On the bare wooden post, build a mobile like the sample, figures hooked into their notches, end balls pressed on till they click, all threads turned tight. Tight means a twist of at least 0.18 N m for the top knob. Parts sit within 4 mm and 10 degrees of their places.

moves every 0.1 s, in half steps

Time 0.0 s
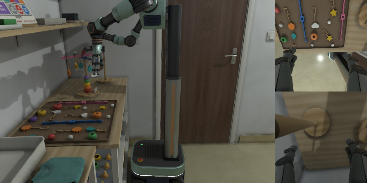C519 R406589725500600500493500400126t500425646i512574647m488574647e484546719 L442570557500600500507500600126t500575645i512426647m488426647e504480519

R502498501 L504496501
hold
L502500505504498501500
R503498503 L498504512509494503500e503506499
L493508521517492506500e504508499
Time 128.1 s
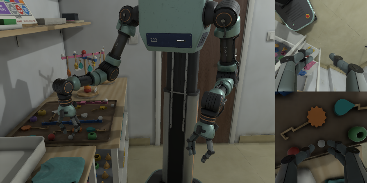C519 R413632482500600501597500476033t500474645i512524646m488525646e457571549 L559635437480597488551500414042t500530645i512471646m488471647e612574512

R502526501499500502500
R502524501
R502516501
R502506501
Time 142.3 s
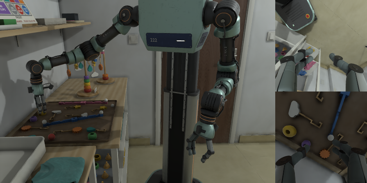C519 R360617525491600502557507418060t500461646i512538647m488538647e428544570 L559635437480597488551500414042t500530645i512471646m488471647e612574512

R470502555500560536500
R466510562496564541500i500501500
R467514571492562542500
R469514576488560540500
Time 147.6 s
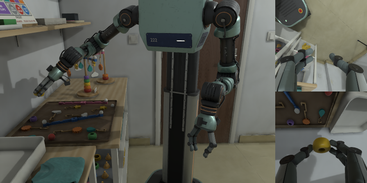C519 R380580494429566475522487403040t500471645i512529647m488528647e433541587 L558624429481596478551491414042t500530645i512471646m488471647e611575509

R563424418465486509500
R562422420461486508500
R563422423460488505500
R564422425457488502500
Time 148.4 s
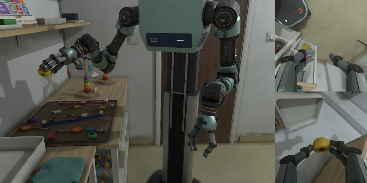C519 R407546459437534430537435434040t500471645i512529647m488528647e452566568 L558624429481596478551491414042t500530645i512471646m488471647e611575509

R563426442453484490500
R547442457463488491500
R530462475475492493500
R516480491
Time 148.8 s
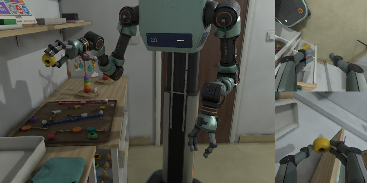C519 R418533449445517418537417458040t500471645i512529647m488528647e463573558 L558624429481596478551491414042t500530645i512471646m488471647e611575509

R506492500496498499500
hold
hold
hold
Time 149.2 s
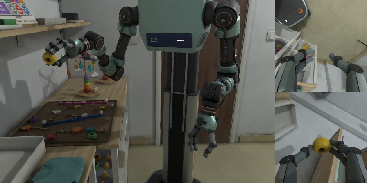C519 R418533449446516417537416460040t500471645i512529647m488528647e463573557 L558624429481596478551491414042t500530645i512471646m488471647e611575509

R502500501
hold
L503498503
hold
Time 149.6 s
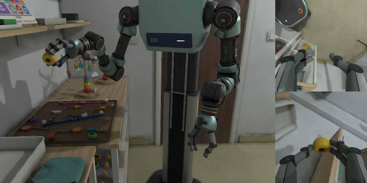C519 R418533449446516417537416460040t500471645i512529647m488528647e463573557 L558624429481596478551491414042t500530645i512471646m488471647e611575509

hold
L502498501
hold
B499500497
B496499488
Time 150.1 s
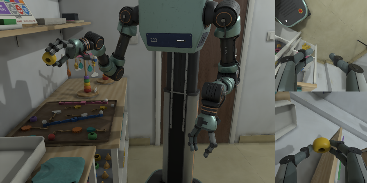C519 R418533449446516418537416459040t500471645i512529647m488528647e463573558 L558624429481596478551491414042t500530645i512471646m488471647e612575509

B492498475
B488497463
B484497451
B480496442
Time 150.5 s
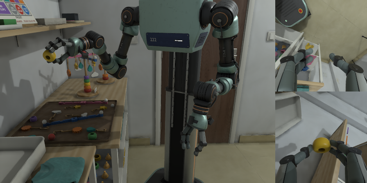C519 R411533468437516424532416456040t500471645i512529647m488528647e468573571 L549624433478596480541491409042t500530645i512471646m488471647e610574508

B478496434
B476495428
B475495424
B475496424
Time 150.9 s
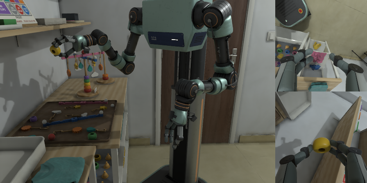C519 R404533509423516438522416450040t500471645i512529647m488528647e480573598 L531624446475596485521491403042t500530645i512471646m488471647e606575505

B476496426
B476496427
B478496433
B481497443
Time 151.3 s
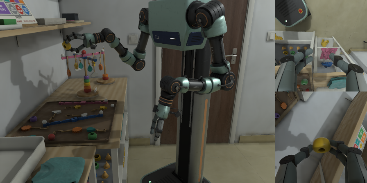C519 R405533551411516456511416447040t500471645i512529647m488528647e499573621 L516624462472596491500491400042t500530645i512471646m488471647e602575504

B485497454
B489497464
B493498477
B497499489
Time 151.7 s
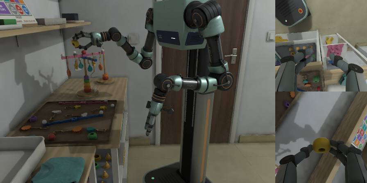C519 R409533572407516466505416446040t500471645i512529647m488528647e510573631 L509623472471596494489490401042t500530645i512471646m488471647e600575503

B500498492
B501495484
B502492470
B502488458
